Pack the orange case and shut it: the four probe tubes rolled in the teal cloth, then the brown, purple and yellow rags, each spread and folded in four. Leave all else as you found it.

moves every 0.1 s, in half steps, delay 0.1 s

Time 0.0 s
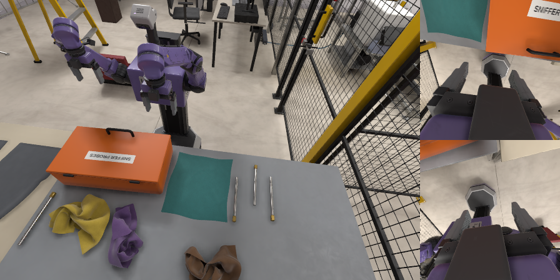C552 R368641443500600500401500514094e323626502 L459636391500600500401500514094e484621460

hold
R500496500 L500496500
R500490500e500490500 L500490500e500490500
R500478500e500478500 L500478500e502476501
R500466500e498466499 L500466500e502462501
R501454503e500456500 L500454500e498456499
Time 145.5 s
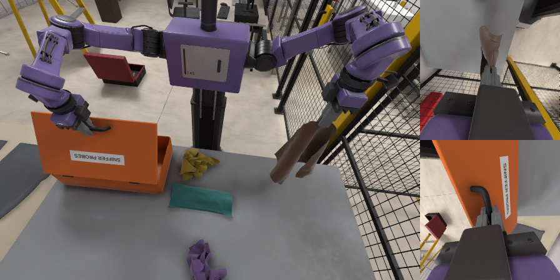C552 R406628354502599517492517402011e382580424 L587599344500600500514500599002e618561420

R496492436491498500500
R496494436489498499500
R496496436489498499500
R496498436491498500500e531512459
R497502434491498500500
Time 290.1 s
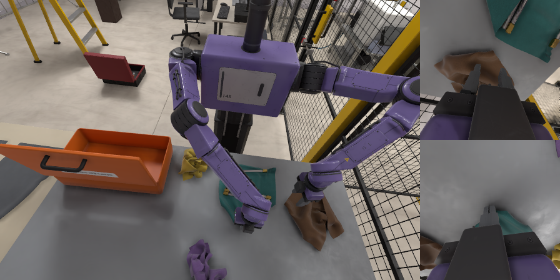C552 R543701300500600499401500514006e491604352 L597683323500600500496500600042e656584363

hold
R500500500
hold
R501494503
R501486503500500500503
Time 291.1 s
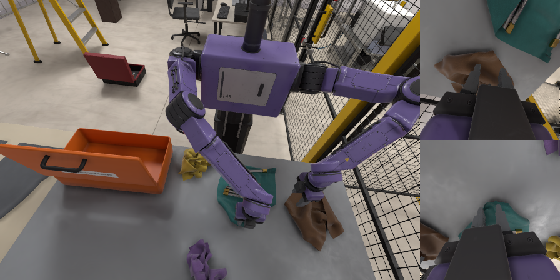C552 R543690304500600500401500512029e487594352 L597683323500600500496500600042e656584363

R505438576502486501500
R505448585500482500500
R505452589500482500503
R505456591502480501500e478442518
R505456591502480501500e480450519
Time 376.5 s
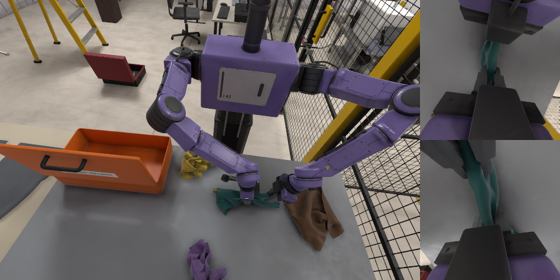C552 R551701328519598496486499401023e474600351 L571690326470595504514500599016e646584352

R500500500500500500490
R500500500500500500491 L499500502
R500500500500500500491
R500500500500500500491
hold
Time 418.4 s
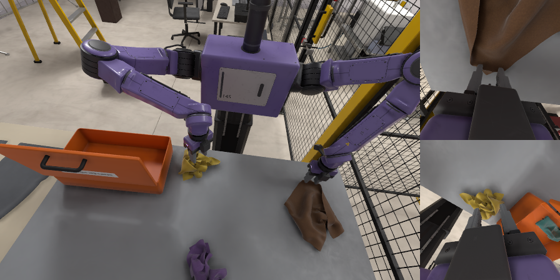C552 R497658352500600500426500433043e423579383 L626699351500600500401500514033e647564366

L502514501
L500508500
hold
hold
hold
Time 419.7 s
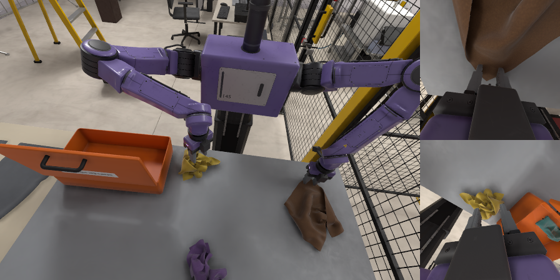C552 R497658352500600500426500433043e423579383 L626703351500600499401500514033e651569366

hold
L500504500500500500490
L501504498500500500490
hold
hold
L501502498500500500493
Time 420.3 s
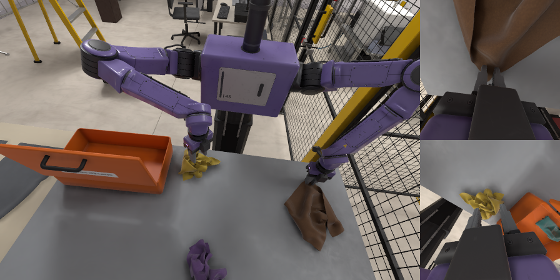C552 R497658353500600500426500433043e423579383 L626703351500600499401500514016e651569366

hold
L501504498
hold
L500504500500500500495
hold
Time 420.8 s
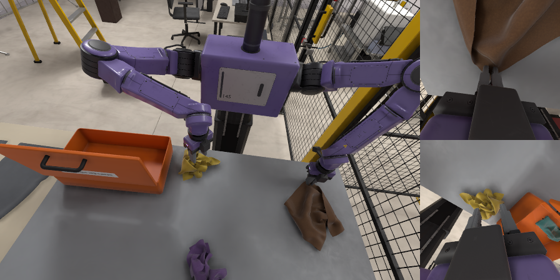C552 R497658352500600500426500433043e423579383 L626703351500600499401500514008e651569366

L501504498
hold
hold
L500504500
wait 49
L501500498
L499492497
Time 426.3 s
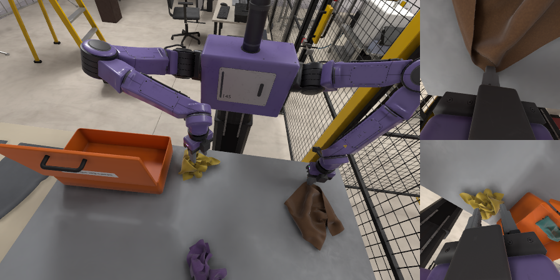C552 R497658352500600500426500433043e423579383 L626703351500600499401500514000e650569365

L498486495
L496476494502500501500
L496470494
L496470494
L498474495
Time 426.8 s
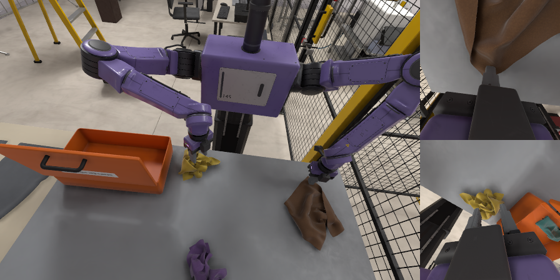C552 R497658352500600500426500433043e423579383 L626697349500600500401500514000e645562365

L500482496
L501490498
hold
hold
hold
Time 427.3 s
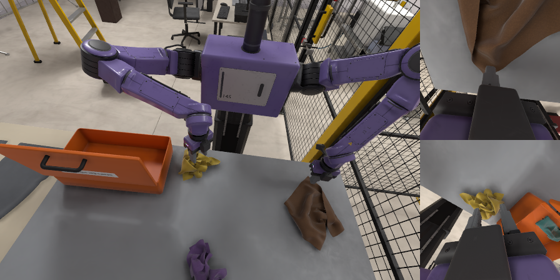C552 R497658352500600500426500433043e423579383 L626695349500600500401500514000e642559365

L499500502500502500500
L499500502500506500506
L499500502500512500500
L500500500500520500506
L500502500500530500500
L502502501500536500504
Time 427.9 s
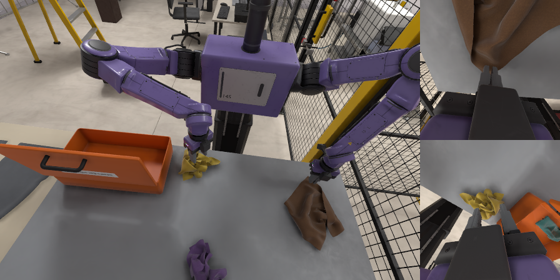C552 R497658352500600500426500433043e423579383 L625695349500600500403500523006e642559365

L501502503500540500500e504502502
L501500503500540500503
L501500503500540500500
L501500503500540500504
L501502503500542500500
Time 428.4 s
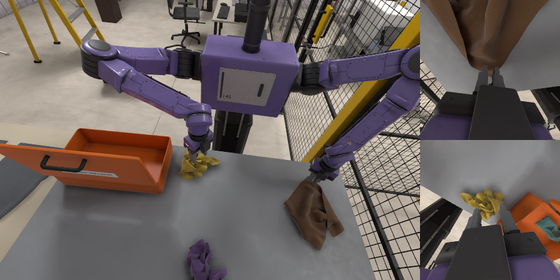C552 R497658352500600500426500433043e423580383 L626695349500600500414500552017e642559365

L501502503500542500503e501502498
L501502503500542500500
L501502503500540500504
L501502503500540500500
L501502503500540500504e495498496
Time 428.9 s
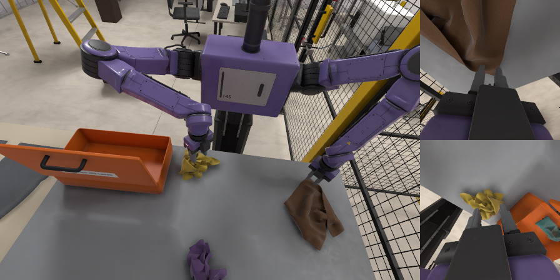C552 R497658352500600500426500433043e423579383 L626696350500600500438500579024e641559364

L501500503500542500500
L501500503500542500503
L501500503500542500500
L501502503499540502504e492500494
L501502503499540502500e494500495
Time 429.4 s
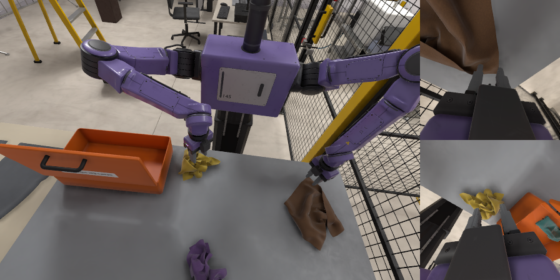C552 R497658352500600500426500433043e423579383 L626696351500600500467500594035e639559362

L501502503500540500503
L501502503500540500500
L501504503500542500500e493502492
L501510503500542500500
L500516504500540500500
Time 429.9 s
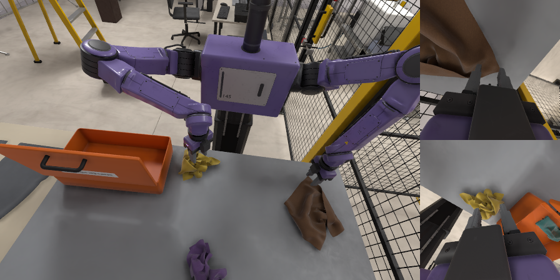C552 R497658352500600500426500433043e423579383 L626697351500600500496500600038e637559361

L500522504500530500500
L501524503500520500500
L502520501
L502516501
hold
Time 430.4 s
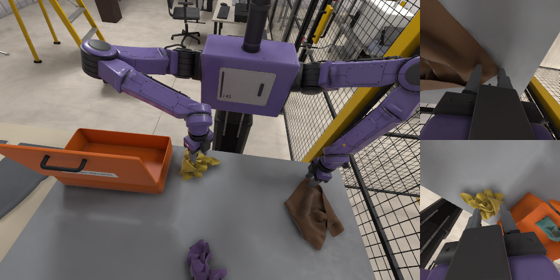C552 R497658352500600500426500433043e423579383 L627702352500600500515500599038e641564360

hold
hold
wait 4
L499502502
L500504500
L500506500500500500490
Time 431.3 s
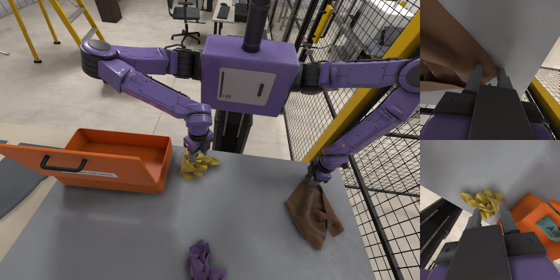C552 R497658352500600500426500433043e423579383 L626703352500600500514500599038e643566360

hold
L499504497500500500490
hold
L499504497500500500490
L501504498
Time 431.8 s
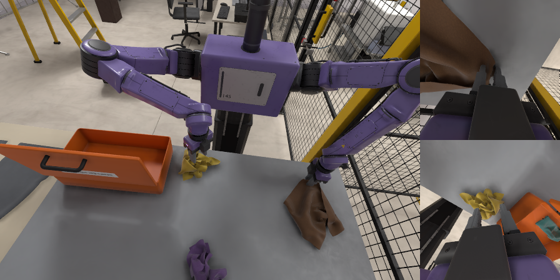C552 R497658352500600500426500433043e423579383 L626703351500600500514500599011e643566360

L501504498500500500495
L502504496500500500495
L502504496
hold
L501504498
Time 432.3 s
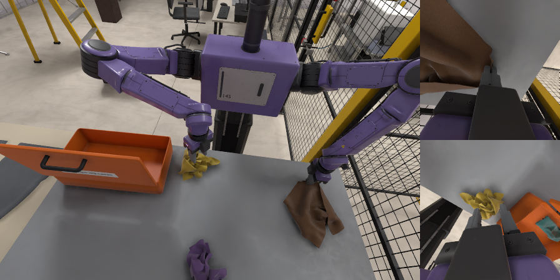C552 R497658353500600500426500433043e423579383 L626703351500600500514500599003e642566359

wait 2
Le513506506
L501504498e537514525
Le563524544
Le579536561
Le584546570
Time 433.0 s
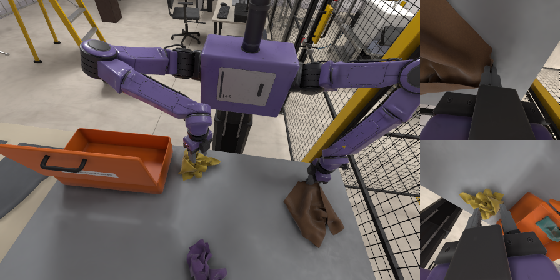C552 R497658352500600500426500433043e423579383 L626703351500600500514500599003e647567363

Le582554578
Le573560578
Le563562575
Le553562570
Le543560563
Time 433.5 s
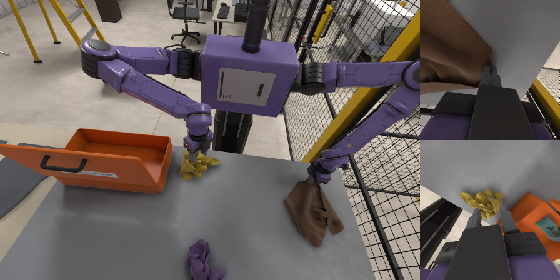C552 R497658352500600500426500433043e423579383 L626703351500600500514500599003e666581382

Le526544542
hold
hold
hold
R503500499 L499498497502500501500
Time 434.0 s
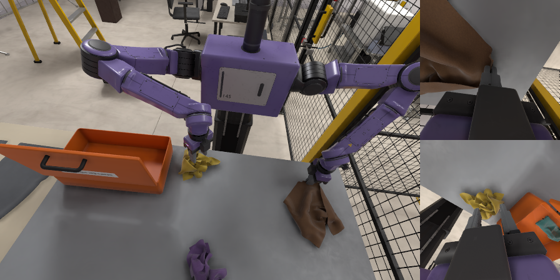C552 R497658352500600500426500433043e423579383 L626703351500600500514500599003e669586387

R505500498499498497500 L499490493
R508500497496498494500 L497478483504500500500e491484487
R509500495495496493500 L493462474507500499500e483468476
R512500493492494489500 L483446463509500500500e473452465
R518502491490494488500 L476434453508500502500e464438460
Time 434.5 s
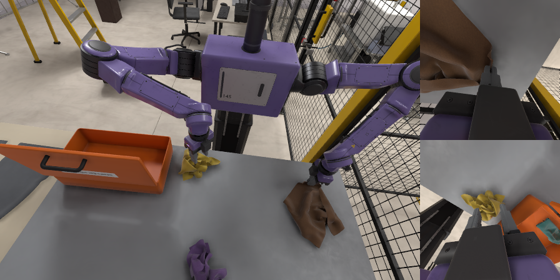C552 R499658352502600498427501432043e423580384 L626699348500600503514497599003e668583385

R520502490491494487500 L473428445506500505500e455434460
R522502491491494487503 L471428441504500506500e463444475
R521500493489492486500 L469428440500498509500e478466491
R521500493489492486500 L466430441499500511500e491484500
R523500493489492486500 L464430440497500512500e498492504
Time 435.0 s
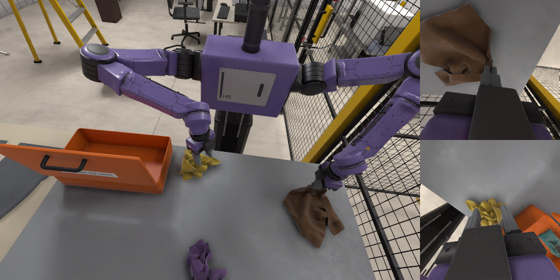C552 R503659350513599491431503428046e420584385 L619682335496600507514494599003e660570379

R524500492489494486500 L464432440497500512500e496496498
R522502491489494486500 L465432439497498512500e495496496
R520500492489492486503 L464430440497498512500e493494492
R520500492489492486500 L461426448497500512500e490490493
R521500493489492486500 L457424457497500510500e487486494
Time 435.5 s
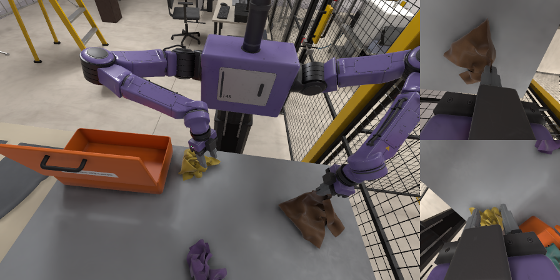C552 R508659348523596484435504424050e419587386 L612668322488599504514497599003e659568378

R521500493489494486500 L454420467497500510500e486482497
R521500493489494486500 L454418475499500511500
R521500493489494486500 L453416486500500509500
R521500493489492486503 L452416494500500509500
R521500493489492486500 L449416500501500507500
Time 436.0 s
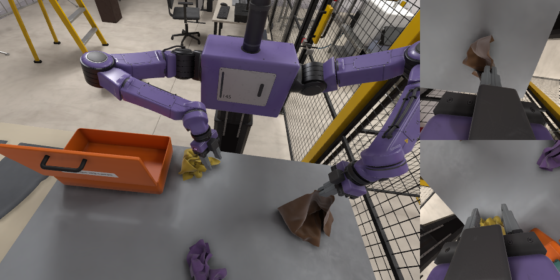C552 R514659346536591477440504420049e417591388 L601647315480598503514500599003e655562378

R521498493489492486500 L448416501501500507500
R521500493489494486500 L450418502501500507500
R521500493489494486500 L450416502501500507500e485480504
R521500493489492486500 L449416504503500508500e494492499
R521498493489492486500 L449416504503500508500e500504491
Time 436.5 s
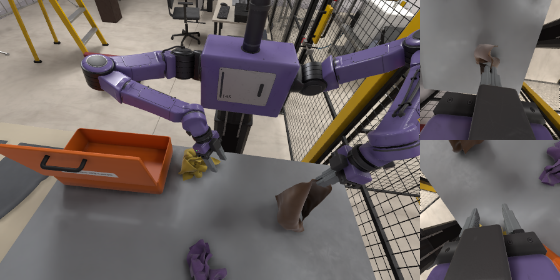C552 R518659344545585473445503417052e416594388 L590630315475597503514500599003e651557380

R521498493489492486503 L449418504503500508500e500508487
R521498493489494486500 L450418502501500507500e499508484
R521498493489494486500 L450416502501500507500e494506479
R520498492491494487500 L452418503500500509500e490504480
R517500493492494489500 L456428503e486496484
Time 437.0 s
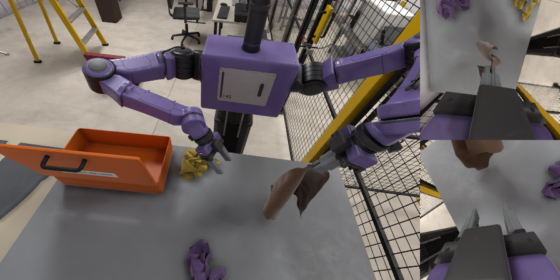C552 R523658342557576469450501413055e416598389 L578609316470595504514500599003e650558376

R513500495494494490500 L465442503501500507500
R512500499495496493500 L475458501
R507500499495498496500 L484474501
hold
L497496501
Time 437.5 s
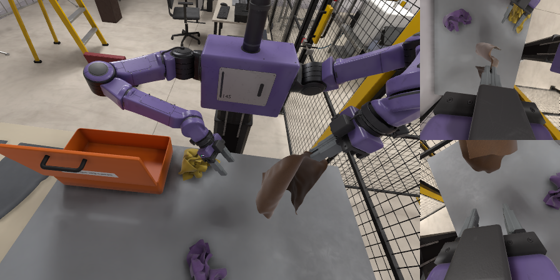C552 R526659341562571467453500412055e416600388 L571599317466594505514500599003e647556375

hold
hold
hold
hold
hold
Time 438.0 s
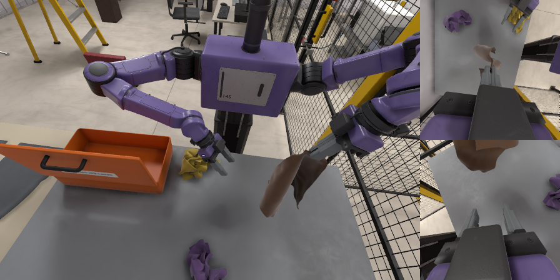C552 R526658341562571467453500412055e416600388 L571598317466594505514500599003e647556375

hold
hold
hold
hold
hold
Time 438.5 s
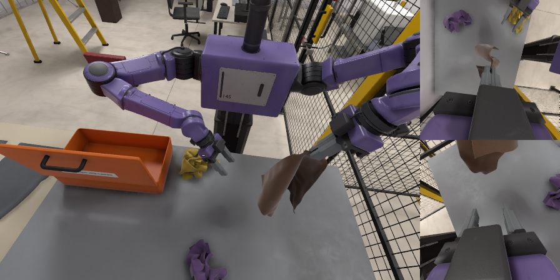C552 R526659341562571467453500412055e416600388 L571598317466594505514500599003e647556375

hold
hold
hold
hold
hold
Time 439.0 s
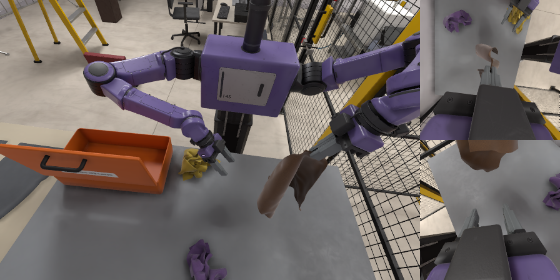C552 R526659341562571467453500412055e416600388 L571598317466594505514500599003e647556375

hold
hold
hold
hold
hold
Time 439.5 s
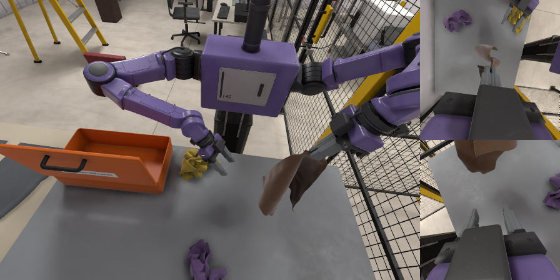C552 R526659341562571467453500412055e416600388 L571598317466594505514500599003e647556375

hold
hold
hold
hold
hold
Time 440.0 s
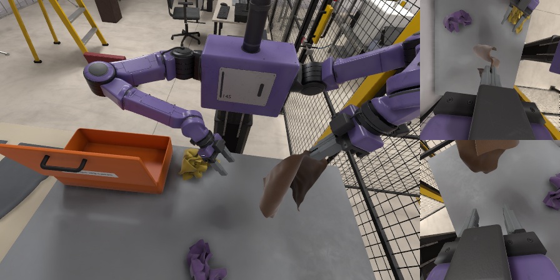C552 R526659341562571467453500412055e416600388 L571598317466594505514500599003e647556375

hold
hold
hold
hold
hold
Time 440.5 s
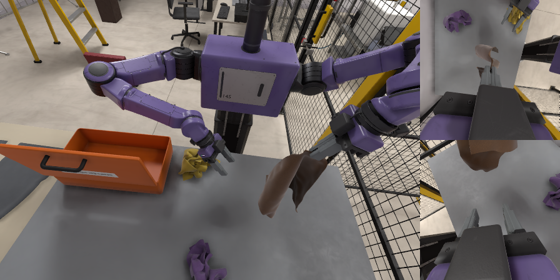C552 R526659341562571467453500412055e416600388 L571598317466594505514500599003e647556375

hold
hold
hold
hold
hold
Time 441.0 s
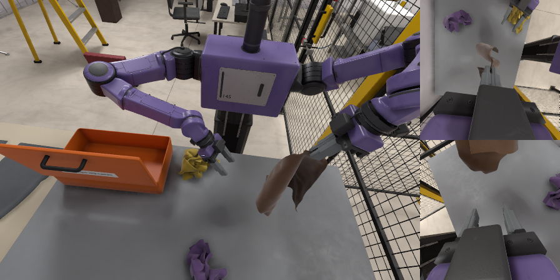C552 R526659341562571467453500412055e416600388 L571598317466594505514500599003e647556375

hold
hold
hold
hold
hold
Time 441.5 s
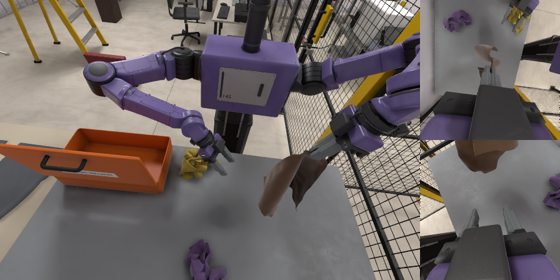C552 R526659341562571467453500412055e416600388 L571598317466594505514500599003e647556375

hold
hold
hold
hold
hold
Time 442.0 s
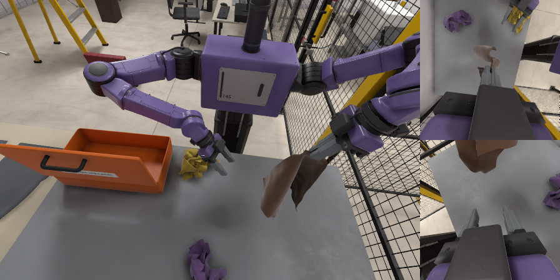C552 R526659341562571467453500412055e416600388 L571598317466594505514500599003e647556375

hold
hold
hold
hold
hold
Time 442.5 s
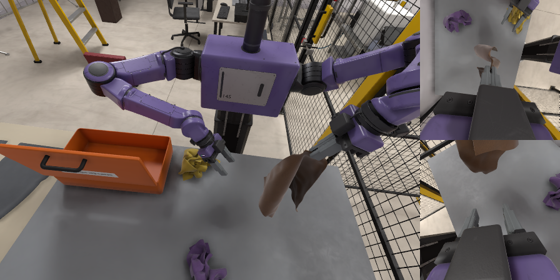C552 R526659341562571467453500412055e416600388 L571598317466594505514500599003e647556375

R501498498 L500498500500498500500
R503498499499500497500 L500498500500496500500e506508496
R504498497 L500500500500490500500e508510497
R506498496498500495500 L500502500500484500500e512512499
R508496493496500494500 L500500500500476500500e513512502
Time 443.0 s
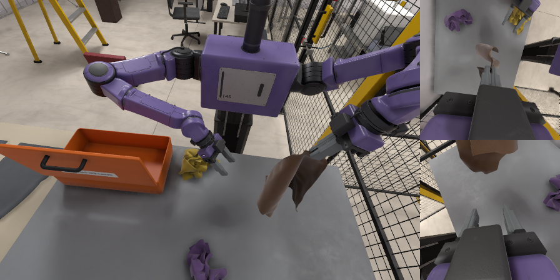C552 R527658341563570467453500412055e416600388 L571598317466594503508500600003e648557375

R512496490495500491497 L498498499500470500500e515514501
R512496490495500491500 L497498501500468500500e515516501
R512496490495500491500 L497500501500466500500e514514503
R512496490495500491500 L500500500500466500500
R512494490495500491500 L500500500500468500500e509506504
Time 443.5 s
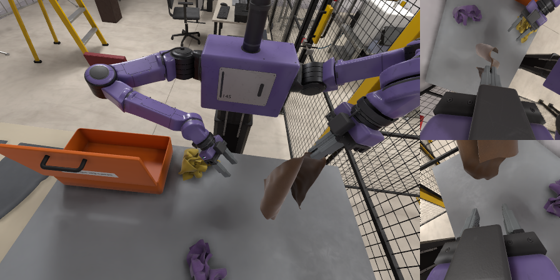C552 R529657339568564465453501412052e416602388 L571598317466594494483500599003e651560375

R512494490495500491500 L500498500500468500500e510510503
R512494490495500491497 L500500500500468500500e510512498
R512496488495500491500 L500500500500466500500
R512496488495500491500 L500500500500466500500e505504503
R512496490495500491500 L500500500500468500500e504508500
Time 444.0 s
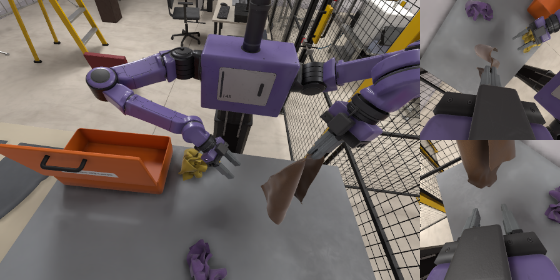C552 R532656336572559463453501412049e416604387 L571598316469594487461500592003e652561375

R511494492495500491497 L500498500500468500500e506510496
R512496490495500493500 L500500500500468500500
R512494490495500493500 L500500500500466500500e502500501
R512496490495500491500 L500500500500466500500
R512494490495500491500 L500498500500466500500e499498502
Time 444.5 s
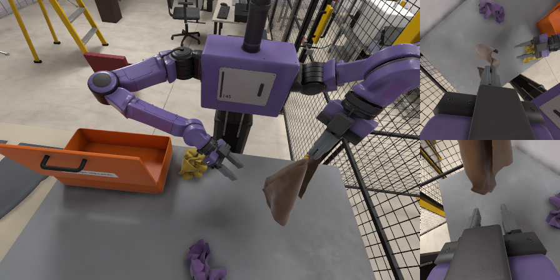C552 R535655334575553461453500411046e417607386 L571598316473594479438500579003e653562375

R512496490495500491500 L499498502500468500500
R512494490495500491496 L499500502500468500500e498498499
R512496490495502491500 L502500501500468500500
R512494490495502491500 L502500501500468500500e496496498
R509496491495500491500 L502500501500472500500
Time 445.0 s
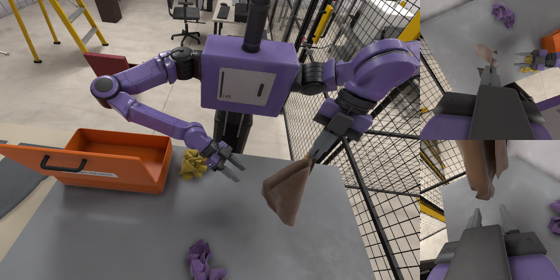C552 R537654332578546459453500412042e418611385 L571598316479594473420500560003e652561376

R508496493 L500500500500476500500e498500495
R504498495497500496500 L500500500500482500500
R504498497 Le500508491
L502500501500496500500
L502500501500498500500
